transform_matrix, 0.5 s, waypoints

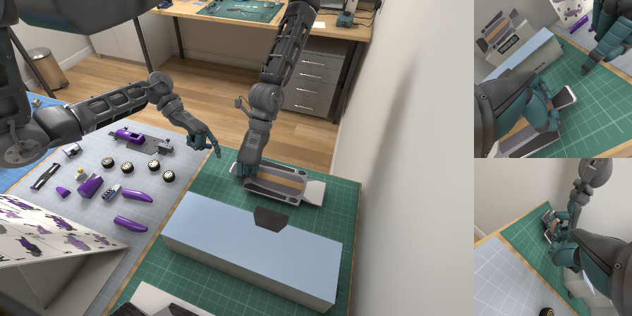R 148 -24 909, 18 -42 -89, 98 5 18, 0, tips 33 78 95, 29 110 121, 6 40 64, -10 38 58. L 301 -4 879, 1 5 -100, 1 100 5, 14, tips 18 -27 107, 18 -67 108, 6 -44 75, -10 -40 66. Base. Camera 468 -461 1470, -27 62 -74, 92 38 -2
right matrix: 0.027 0.983 0.183 0.148 0.906 0.054 -0.420 -0.024 -0.422 0.177 -0.889 0.909; gripper: 0.000; thumb: 0.033 0.078 0.095; index: 0.029 0.110 0.121; middle: 0.006 0.040 0.064; ring: -0.010 0.038 0.058
left matrix: -1.000 0.009 0.010 0.301 0.009 0.998 0.054 -0.004 -0.009 0.054 -0.998 0.879; gripper: 0.014; thumb: 0.018 -0.027 0.107; index: 0.018 -0.067 0.108; middle: 0.006 -0.044 0.075; ring: -0.010 -0.040 0.066
base: 0.000 0.000 0.000

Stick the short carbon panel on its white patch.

right matrix: 0.026 0.983 0.183 0.148 0.906 0.054 -0.419 -0.024 -0.422 0.177 -0.889 0.909; thumb: 0.033 0.078 0.094; index: 0.028 0.109 0.121
left matrix: -1.000 0.008 0.013 0.302 0.008 0.998 0.070 -0.005 -0.012 0.070 -0.997 0.873; thumb: 0.018 -0.026 0.107; middle: 0.006 -0.043 0.074
